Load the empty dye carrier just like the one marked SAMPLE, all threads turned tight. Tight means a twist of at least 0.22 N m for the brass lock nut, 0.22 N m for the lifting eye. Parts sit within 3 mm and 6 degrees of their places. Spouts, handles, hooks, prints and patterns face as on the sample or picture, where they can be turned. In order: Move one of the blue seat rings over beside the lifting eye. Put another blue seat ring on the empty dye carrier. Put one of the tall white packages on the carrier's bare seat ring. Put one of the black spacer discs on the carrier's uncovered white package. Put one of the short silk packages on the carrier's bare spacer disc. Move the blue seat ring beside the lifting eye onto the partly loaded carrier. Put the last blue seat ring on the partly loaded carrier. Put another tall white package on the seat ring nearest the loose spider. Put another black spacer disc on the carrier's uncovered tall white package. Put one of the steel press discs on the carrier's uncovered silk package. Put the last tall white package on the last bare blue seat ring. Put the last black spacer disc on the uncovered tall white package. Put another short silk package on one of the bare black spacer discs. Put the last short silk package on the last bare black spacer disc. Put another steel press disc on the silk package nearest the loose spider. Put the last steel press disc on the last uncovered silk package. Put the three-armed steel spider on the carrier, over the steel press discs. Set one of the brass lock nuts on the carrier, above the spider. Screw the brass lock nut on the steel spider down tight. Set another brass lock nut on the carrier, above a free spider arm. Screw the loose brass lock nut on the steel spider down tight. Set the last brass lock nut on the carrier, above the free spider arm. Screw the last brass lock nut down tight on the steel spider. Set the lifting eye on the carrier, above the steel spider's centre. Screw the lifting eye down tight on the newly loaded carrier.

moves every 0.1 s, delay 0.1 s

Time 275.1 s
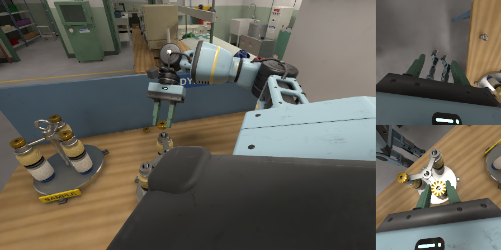C539 R479582355484579441403500526035e560547362 L403567203499600500510500599064e410533129 E434538

R499510503
R499513502
R500512501
R500509501
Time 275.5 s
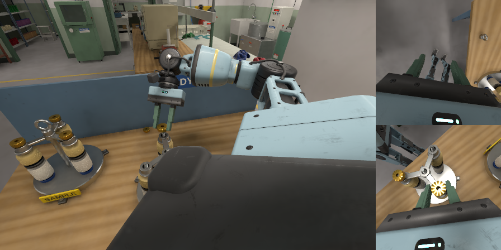C539 R479586356484579441403500526035e559547362 L403567203499600500510500599064e410533129 E434538

R500506502
R500505501
R500506500
hold
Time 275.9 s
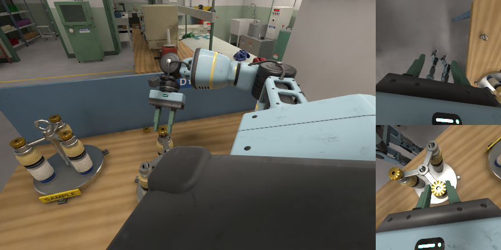C539 R479589356484579441403500526035e559548362 L403567203499600500510500599064e410533129 E434538

hold
R499501500500500500515
hold
hold
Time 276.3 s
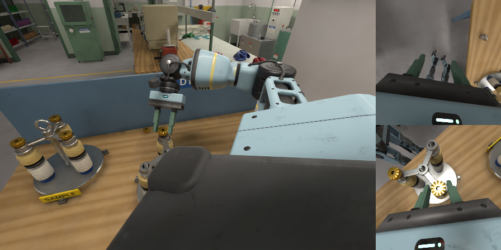C539 R479590356484579441403500526047e559548362 L403567203499600500510500599064e410533129 E434538

hold
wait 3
R501500500502498500500
R501500500504494500500
R500501500507490499500
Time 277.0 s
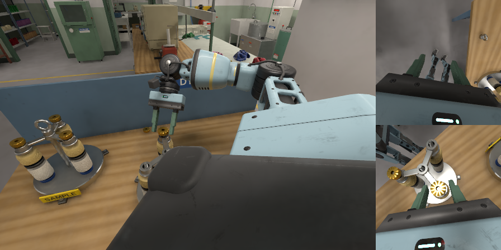C539 R479590356485580441403500525050e559548362 L403567203499600500510500599064e410533129 E434538

R500501501508487498500
R501501501510486499500
R501501501510485500500
R501501500510485500500
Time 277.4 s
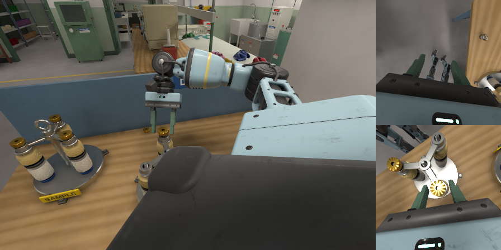C539 R479590356496586449400500508050e555549363 L403567203499600500510500599064e410533129 E434538

R501501501510485500500
R501500501511485501500e493497502
R500500501511485502500
R500500501510484502500
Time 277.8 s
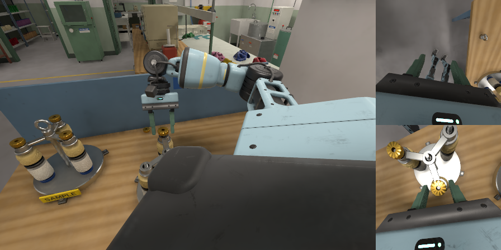C539 R480590357506593463401500485050e552550364 L403567203499600500510500599064e410533129 E434538

R501501501509484502500
R500501501509485503500
R500501501510485504500
R500500501510485505500
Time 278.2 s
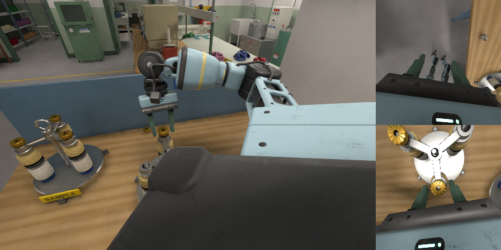C539 R480590357509597479407500462050e551549364 L403567203499600500510500599064e410533129 E434538

R500500501509485505500
R500500501508485505500
R500500501507487505500
R499500501505490505500
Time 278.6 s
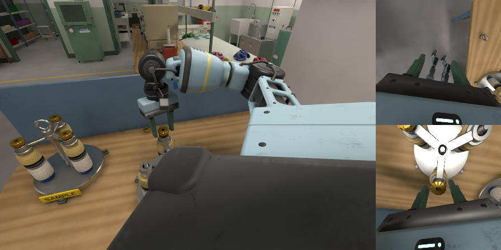C539 R480591358505600494418501442050e553548363 L403567203499600500510500599064e410533129 E434538

R499500500503493503500
R500500500502496502500
R500500500
R500500500500500500500
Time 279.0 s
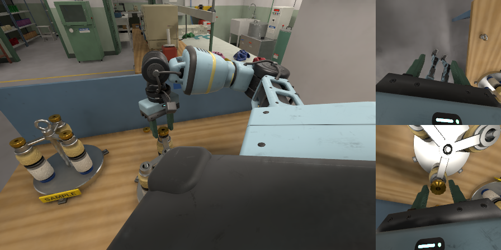C539 R480591358500600500425500433050e555548363 L403567203499600500510500599064e410533129 E434538

hold
R500500500500502500460
R500500500500513500460
R500500500500526500460
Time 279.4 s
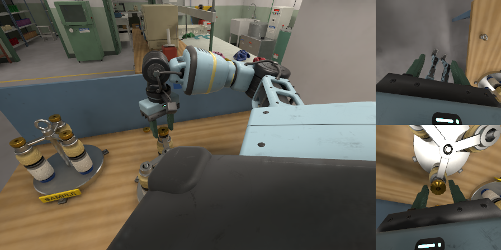C539 R480591358500600500425500434050e555548363 L403567203499600500510500599064e410533129 E434538

R500500500500539500464
R500500500500549500500
R500500500500554500500
R500500500500555500500
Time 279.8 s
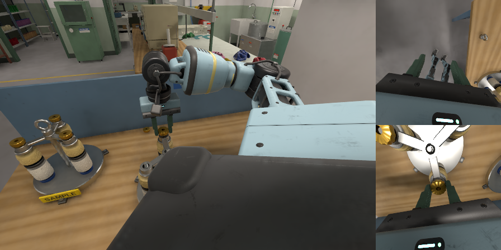C539 R480591358500600501402500482035e555548363 L403567203499600500510500599064e410533129 E434538

R500500500500555500500
R500500500500555501500
R500500500500555501500
R500500500500556500500
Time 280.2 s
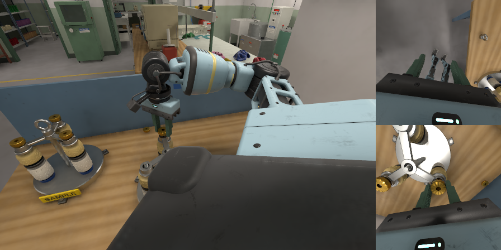C539 R480591358500600501419500559035e555548363 L403567203499600500510500599064e410533129 E434538

R500500500500556501500
R499500500500555501500
R500500500500555500500
R500500500500555500500
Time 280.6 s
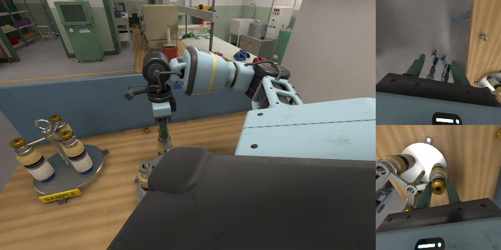C539 R480591358500600500498500600035e555548363 L403567203499600500510500599064e410533129 E434538

R500500500500555500500e501496501
R500500500500555500500
R500500501500555500500
R500500501500555500500
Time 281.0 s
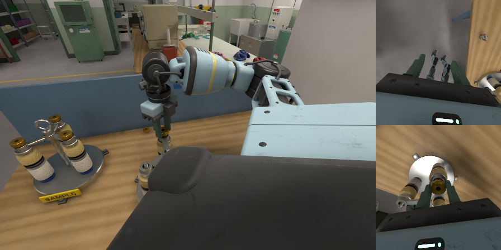C539 R480591358500600500564500577035e555548363 L403567203499600500510500599064e410533129 E434538

R500500501500556500500
R500500501500556501500
R500500501500555501500
R500500501500555500500
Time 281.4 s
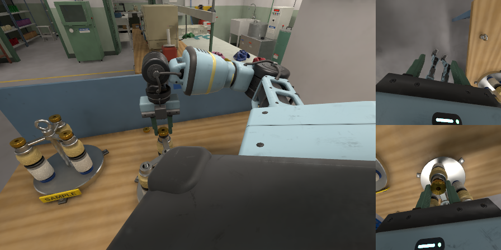C539 R480591358500600500600500496035e555548363 L403567203499600500510500599064e410533129 E434538

R500500501500555500500
R500500501500554501500
R500500501500545500500
R500500501500532500511
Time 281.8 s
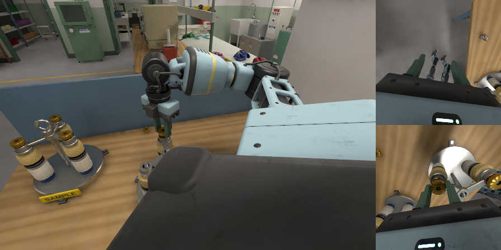C539 R480591358500600500574500432035e555548363 L403567203499600500510500599064e410533129 E434538

R500500501500507500500
R500500500500482500500
R500500499500463500500
R500499499500452500500
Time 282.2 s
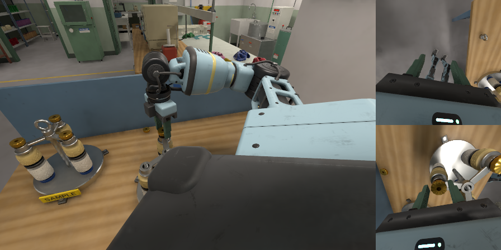C539 R480591358500600500563500422046e555548363 L403567203499600500510500599064e410533129 E434538

R500499500500448500500
R500499500500448500500
R500499500500447500500
R500499500500447500500
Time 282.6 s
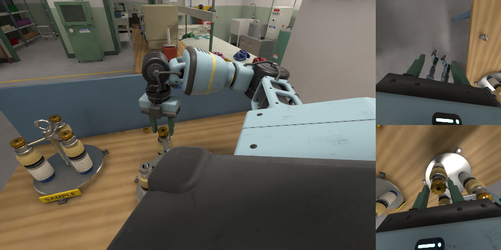C539 R480591358500600500599500485046e555548363 L403567203499600500510500599064e410533129 E434538

R500499500500447500500
R500500500500447500500e501496501
R500500500500448500500
R500499500500448501500
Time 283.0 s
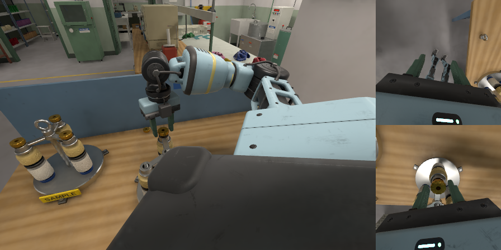C539 R480591358501600500581499559046e555548363 L403567203499600500510500599064e410533129 E434538

R500501500500447500500
R500500500500447500500
R500500500500447500500
R500500500500447500500
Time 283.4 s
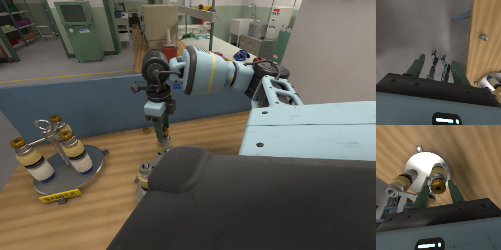C539 R479590358500600500516500599046e555548363 L403567203499600500510500599064e410533129 E434538

R500500500500448500500
R500500500500448500500
R500500500500447500500
R500500500500447500500
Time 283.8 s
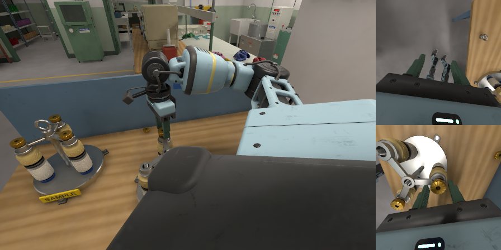C539 R480590358500600500434500575046e555548363 L403567203499600500510500599064e410533129 E434538

R500500500500447500500
R500500500500447500500
R500500500500448500500
R500500500500448500500
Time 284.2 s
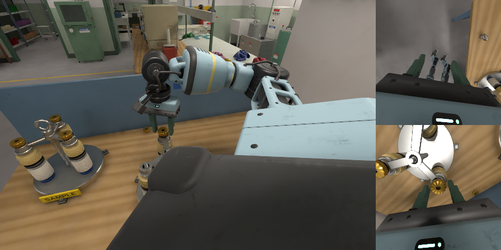C539 R480590358500600500401500517046e555548363 L403567203499600500510500599064e410533129 E434538

R500500500500447500500
R500500500500447500500
R500500500500447500500
R500500500500449500500
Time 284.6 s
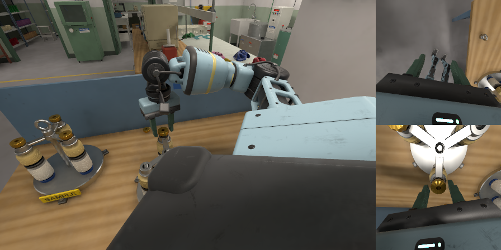C539 R480590358500600500418500443046e555549363 L403567203499600500510500599064e410533129 E434538

R500500500500457500500e501497501
R500500500500468500500
R500500500500482500500
hold
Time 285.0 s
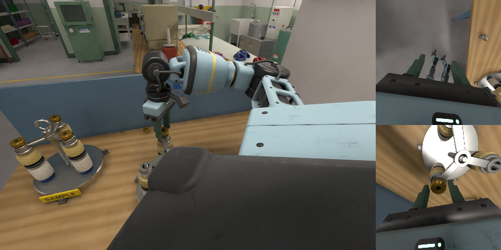C539 R480590358500600500468500405046e555548363 L403567203499600500510500599064e410533129 E434538

R500500500
hold
R500500500500502500460
R500500500500512500460
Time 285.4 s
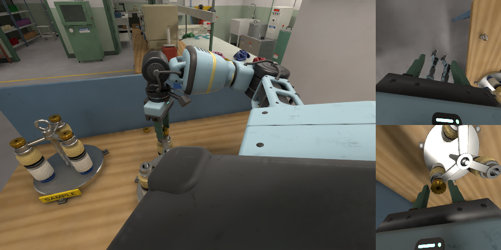C539 R480590358500600500473500404046e555548363 L403567203499600500510500599064e410533129 E434538

R500500500500525500460
R500500500500538500500
R500500500500547500500
R500500500500552500500
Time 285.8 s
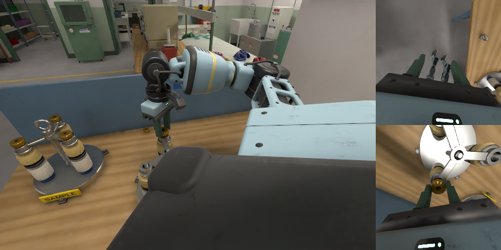C539 R480590358500600500443500418035e555548363 L403567203499600500510500599064e410533129 E434538

R500500500500553500500
R500500500500553500500
R500500500500553500500
R500500500500553500500
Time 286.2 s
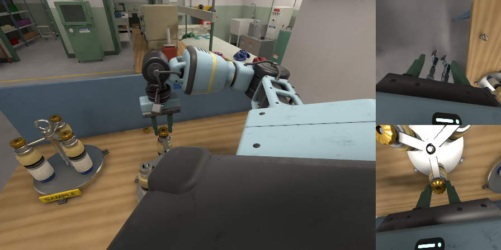C539 R480590358500600500400500491035e555548363 L403567203499600500510500599064e410533129 E434538

R500500500500552500500
R500500500500552500500
R500500500500553500500
R500500500500553500500
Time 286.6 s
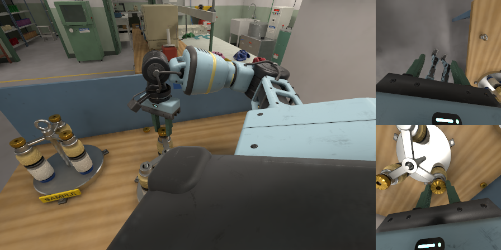C539 R480590358500600500417500555035e555548363 L403567203499600500510500599064e410533129 E434538

R500500500500553500500
R500500500500553500500
R500500500500553500500e501496501
R500500500500553500500
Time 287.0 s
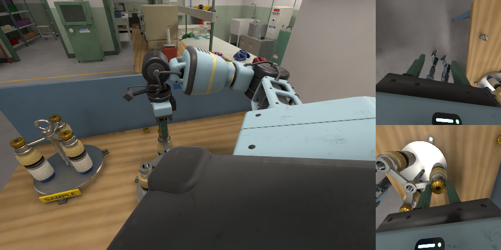C539 R480590358500600500480500598035e555549363 L403567203499600500510500599064e410533129 E434538

R500500500500553500500
R500500500500553500500
R500500500500553500500
R500500500500553500500
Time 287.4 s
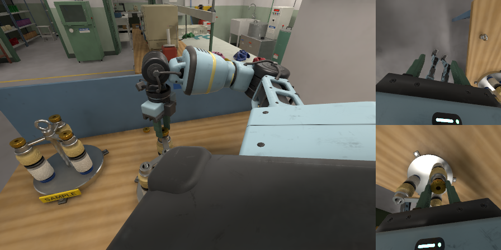C539 R480591358500600500555500584035e555548363 L403567203499600500510500599064e410533129 E434538

R500500500500553500500
R500500500500553500500
R500500500500553500500
R500500500500552500500
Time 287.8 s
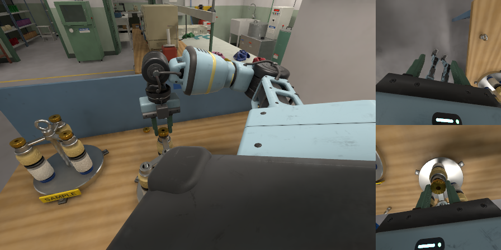C539 R480591358500600500598500520035e555548363 L403567203499600500510500599064e410533129 E434538

R500500500500552500500
R500500500500553500500
R500500500500552500500
R500500500500543500500
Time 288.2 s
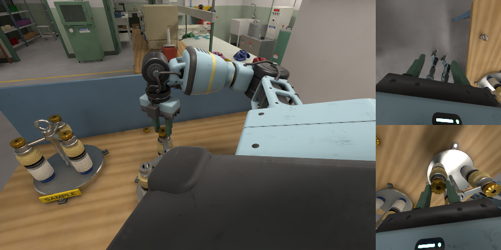C539 R480591358500600500584500446035e555548363 L403567203499600500510500599064e410533129 E434538

R500500500500530500511
R500500500500506500500
R500500500500482500500
R500500500500463500500
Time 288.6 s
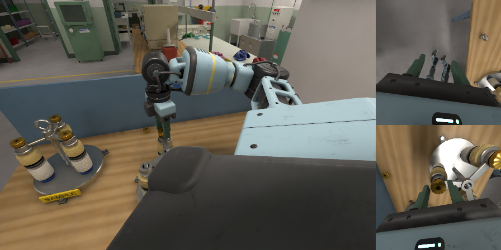C539 R480591358500600500555500416046e555548363 L403567203499600500510500599064e410533129 E434538

R500500500500452500500
R500500500500448500500
R500500500500448500500
R500500500500447500500e501496501
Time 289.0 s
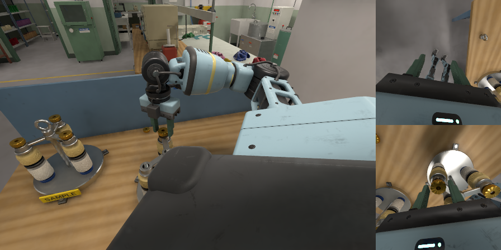C539 R480591358501600500594500466046e555549363 L403567203499600500510500599064e410533129 E434538

R500500500500447500500
R500499501500447501500
R500501500500447500500
R500500500500448500500
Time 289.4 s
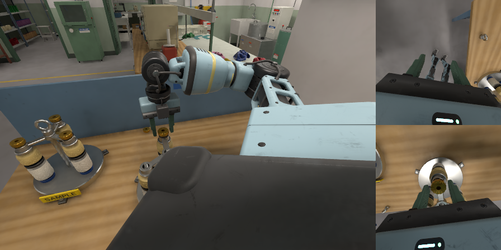C539 R479591358500600500591500542046e555548363 L403567203499600500510500599064e410533129 E434538

R500500500500448500500
R500500500500447500500
R500500500500447500500
R500500500500447500500
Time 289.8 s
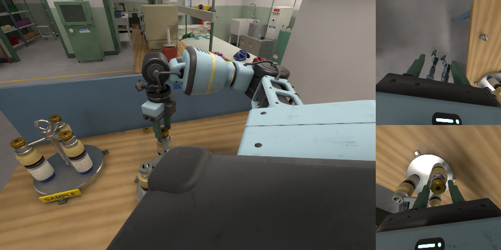C539 R479591358500600500535500594046e555548363 L403567203499600500510500599064e410533129 E434538

R500500500500447500500
R500500500500448500500
R500500500500448500500
R500500500500447500500
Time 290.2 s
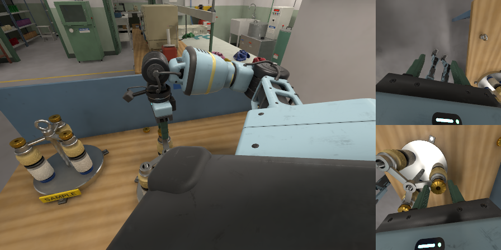C539 R479591358500600500459500591046e555548363 L403567203499600500510500599064e410533129 E434538

R500500500500447500500
R500500500500447500500
R500500500500447500500
R500500500500447500500
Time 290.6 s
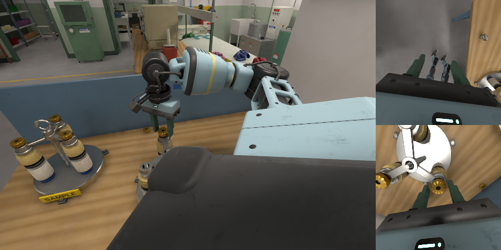C539 R480591358500600500407500536046e555549363 L403567203499600500510500599064e410533129 E434538

R500500500500448500500
R500500500500448500500
R500500500500447500500e501497501
R500500500500447500500
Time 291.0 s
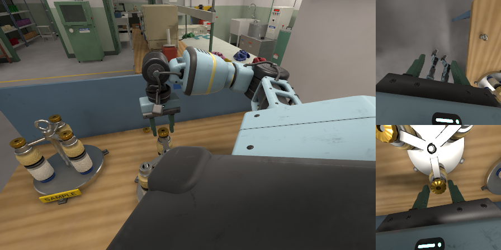C539 R480591358500600500408500460046e555549363 L403567203499600500510500599064e410533129 E434538

R500500500500449500500
R500501500500457500500
R500500500500468500500
R500499500500482500500
